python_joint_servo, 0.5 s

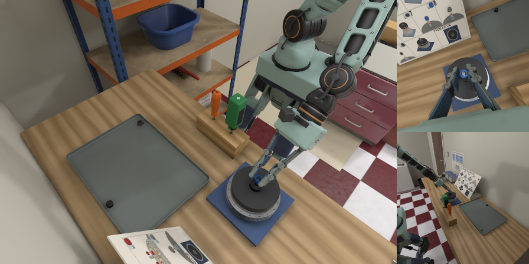R joints -71 27 -40 120 -47 13 -91, 532 231 152, 63 -6 -77, -10 -99 0, 19. Torso joints 377. Base. Camera 874 339 697, -46 -45 -77, -72 69 2
arm.servo_j([-1.245, 0.475, -0.697, 2.095, -0.824, 0.231, -1.588])
arm.gripper.move(0.019)
torso.move(0.377)
base.move(0.000, 0.000, 0.000)

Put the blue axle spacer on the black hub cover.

arm.servo_j([-1.263, 0.515, -0.723, 2.102, -0.836, 0.190, -1.553])
arm.gripper.move(0.000)
